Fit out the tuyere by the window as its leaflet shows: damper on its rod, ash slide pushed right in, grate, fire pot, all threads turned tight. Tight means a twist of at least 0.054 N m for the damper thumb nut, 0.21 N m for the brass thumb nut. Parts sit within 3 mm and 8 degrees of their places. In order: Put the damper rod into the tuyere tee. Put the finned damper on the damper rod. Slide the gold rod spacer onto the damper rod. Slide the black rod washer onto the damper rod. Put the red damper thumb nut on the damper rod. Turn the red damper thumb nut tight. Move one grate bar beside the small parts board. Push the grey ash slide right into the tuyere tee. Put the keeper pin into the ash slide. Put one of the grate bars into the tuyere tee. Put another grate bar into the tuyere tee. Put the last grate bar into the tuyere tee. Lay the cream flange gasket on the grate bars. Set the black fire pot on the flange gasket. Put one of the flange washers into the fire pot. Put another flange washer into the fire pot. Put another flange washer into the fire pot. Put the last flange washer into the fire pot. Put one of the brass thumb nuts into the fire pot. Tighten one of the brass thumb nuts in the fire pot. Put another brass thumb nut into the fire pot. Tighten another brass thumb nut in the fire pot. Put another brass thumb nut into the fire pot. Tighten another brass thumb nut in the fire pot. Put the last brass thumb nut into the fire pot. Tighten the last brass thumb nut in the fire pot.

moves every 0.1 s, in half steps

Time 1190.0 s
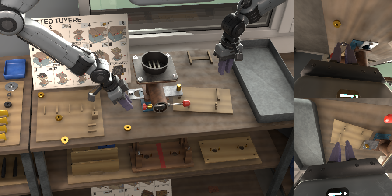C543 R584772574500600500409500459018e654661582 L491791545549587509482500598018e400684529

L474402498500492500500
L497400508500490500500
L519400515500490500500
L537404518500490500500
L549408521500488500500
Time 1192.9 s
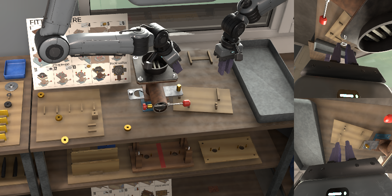C543 R584772574500600500409500460018e654661582 L537763567542587525451499587018e432702519

L456492473491492507500
L436498462489486511500
L419506453487482515500
L409516448485482519500
L409532448485482519500
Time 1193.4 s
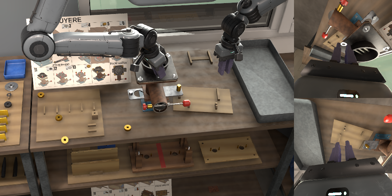C543 R584772574500600500409500459018e654661582 L518764556528594519440502580018e422697514

L415546450485482517500
L423560453485482515500
L429572457487484513500
L434578462489486511500
L438580464489488511500
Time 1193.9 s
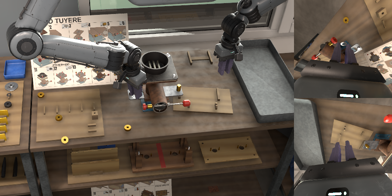C543 R584772574500600500409500460018e654661582 L497781544512599510427502569018e416690507

L444584466489490511500
L448584467489490509500
L454576471491490507500e512506499
L458570475493490508500
L465566482493492508500
